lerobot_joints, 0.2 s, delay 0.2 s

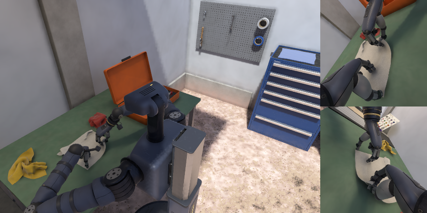R joints 79 44 -85 116 72 -52 15, 480 -44 838, 3 6 -100, 50 86 6, 0, tips 16 41 122, 23 55 124, 6 53 124, -10 43 56, -22 42 51. L joints 69 51 -75 125 60 -64 32, 464 104 824, 0 0 -100, -73 68 0, 62, tips 15 -8 124, 24 -85 126, 6 -86 125, -10 -40 66, -22 -39 60. Torso joints 567. Base. Camera -342 559 1803, 45 -68 -58, -83 -55 1
{"right_j1.pos": 79.0, "right_j2.pos": 44.0, "right_j3.pos": -84.7, "right_j4.pos": 116.1, "right_j5.pos": 71.9, "right_j6.pos": -51.7, "right_j7.pos": 15.3, "right_grip.pos": 0, "right_thumb_x.pos": 15.9, "right_thumb_y.pos": 40.8, "right_thumb_z.pos": 122.1, "right_index_x.pos": 23.5, "right_index_y.pos": 55.1, "right_index_z.pos": 124.3, "right_middle_x.pos": 5.5, "right_middle_y.pos": 53.5, "right_middle_z.pos": 123.5, "right_ring_x.pos": -10.0, "right_ring_y.pos": 42.9, "right_ring_z.pos": 55.7, "right_little_x.pos": -22.0, "right_little_y.pos": 42.1, "right_little_z.pos": 50.9, "left_j1.pos": 68.7, "left_j2.pos": 51.4, "left_j3.pos": -75.0, "left_j4.pos": 124.7, "left_j5.pos": 59.6, "left_j6.pos": -63.6, "left_j7.pos": 31.5, "left_grip.pos": 65, "left_thumb_x.pos": 14.9, "left_thumb_y.pos": -8.1, "left_thumb_z.pos": 124.5, "left_index_x.pos": 23.7, "left_index_y.pos": -85.5, "left_index_z.pos": 125.6, "left_middle_x.pos": 6.3, "left_middle_y.pos": -85.7, "left_middle_z.pos": 125.3, "left_ring_x.pos": -9.7, "left_ring_y.pos": -40.3, "left_ring_z.pos": 66.3, "left_little_x.pos": -21.5, "left_little_y.pos": -39.3, "left_little_z.pos": 59.7, "t1.pos": 567.3, "forward.pos": 0.0, "left.pos": 0.0, "turn_left.pos": 0.0}

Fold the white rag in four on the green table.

{"right_j1.pos": 79.0, "right_j2.pos": 44.0, "right_j3.pos": -84.7, "right_j4.pos": 116.1, "right_j5.pos": 71.9, "right_j6.pos": -51.7, "right_j7.pos": 15.3, "right_grip.pos": 0, "right_thumb_x.pos": 15.9, "right_thumb_y.pos": 43.0, "right_thumb_z.pos": 121.5, "right_index_x.pos": 23.2, "right_index_y.pos": 54.0, "right_index_z.pos": 123.8, "right_middle_x.pos": 5.9, "right_middle_y.pos": 52.4, "right_middle_z.pos": 123.1, "right_ring_x.pos": -10.8, "right_ring_y.pos": 42.6, "right_ring_z.pos": 55.9, "right_little_x.pos": -21.3, "right_little_y.pos": 41.3, "right_little_z.pos": 51.3, "left_j1.pos": 67.8, "left_j2.pos": 51.3, "left_j3.pos": -75.3, "left_j4.pos": 124.4, "left_j5.pos": 58.6, "left_j6.pos": -63.0, "left_j7.pos": 31.5, "left_grip.pos": 66, "left_thumb_x.pos": 15.1, "left_thumb_y.pos": -7.7, "left_thumb_z.pos": 124.5, "left_index_x.pos": 23.6, "left_index_y.pos": -85.7, "left_index_z.pos": 125.6, "left_middle_x.pos": 6.3, "left_middle_y.pos": -86.3, "left_middle_z.pos": 125.3, "left_ring_x.pos": -9.8, "left_ring_y.pos": -40.3, "left_ring_z.pos": 66.4, "left_little_x.pos": -21.3, "left_little_y.pos": -39.5, "left_little_z.pos": 59.8, "t1.pos": 567.3, "forward.pos": -0.1, "left.pos": 0.0, "turn_left.pos": 0.0}
